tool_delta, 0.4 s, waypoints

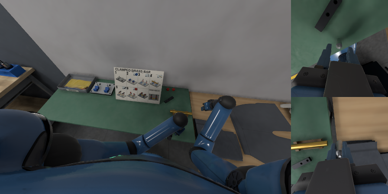R 444 648 352, 6 94 34, 100 -3 -8, 17. L 199 703 207, 8 100 4, 66 -2 -75, 43. Base. Head 9 54. Camera 1621, 0 81 58, 100 0 0

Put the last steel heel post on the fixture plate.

R500500500500500500483 L500499543502491500500 B500500500
